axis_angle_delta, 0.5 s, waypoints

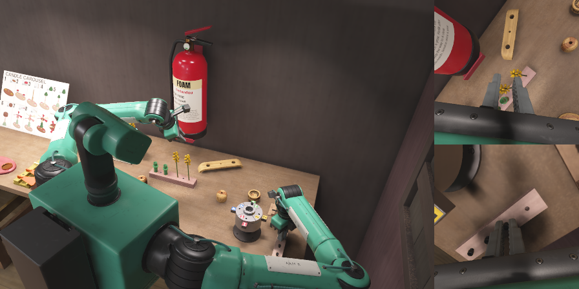R 564 -301 30, 0 0 -100, 96 -27 0, 8. L 591 192 269, 57 -7 -82, -64 -65 -40, 19. Base. Camera -334 -578 1085, 68 44 -58, 56 -83 3

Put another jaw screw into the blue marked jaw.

right position: -0.4 1.7 8.0; rotation: 0.01 0.00 1.00 7.0; gripper: 0.0
left position: 0.0 0.0 0.0
base: 0.0 0.0 0.0
